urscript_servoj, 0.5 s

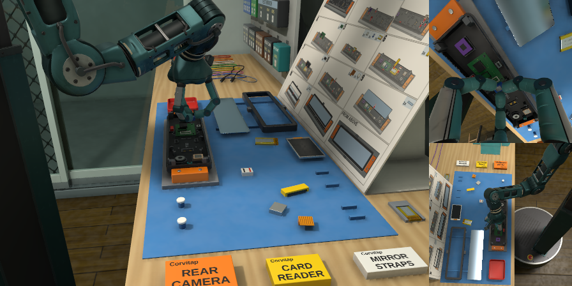R joints -55 6 105 42 -107 102, 211 306 62, 1 0 -100, 83 -55 1, 12, tips 0 -16 137, 10 6 135, -13 8 137. Torso joints 739. Base. Camera 594 -423 370, -37 83 -41, 92 40 -2
servoj([-0.9578, 0.1023, 1.8256, 0.7245, -1.8596, 1.7811])
rq_move(234)
set_thumb([0.000, -0.016, 0.137])
set_index([0.010, 0.006, 0.135])
set_middle([-0.013, 0.008, 0.137])
set_torso([0.739])
set_base([0.000, 0.000, 0.0000])

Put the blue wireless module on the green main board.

servoj([-1.0391, 0.0735, 1.8013, 0.7241, -1.8065, 1.7669])
rq_move(255)
set_thumb([0.000, -0.012, 0.134])
set_index([0.010, 0.005, 0.135])
set_middle([-0.009, 0.004, 0.133])
